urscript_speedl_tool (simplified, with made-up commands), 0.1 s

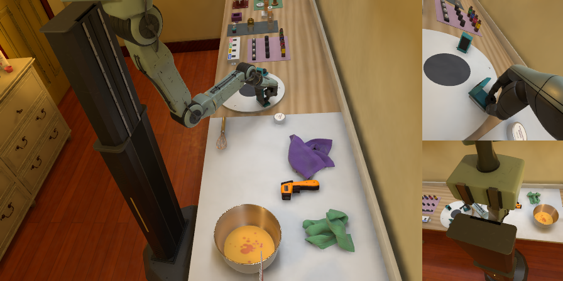R 125 1039 1314, 0 100 0, 80 0 61, 11, tips 15 35 149, 24 77 150, 8 54 84, -14 50 75. Base. Camera 1074, -10 70 71, 99 14 0

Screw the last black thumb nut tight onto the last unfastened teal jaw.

speedl(in_tool([0.000, 0.000, 0.000, 0.00, 0.00, 0.00]), a=5)
rq_move(255)
set_thumb([-0.012, -0.061, 0.015])
set_index([-0.019, 0.061, 0.015])
set_middle([0.000, 0.000, 0.000])
set_ring([0.000, 0.000, 0.000])
set_base([0.000, 0.000, 0.00])
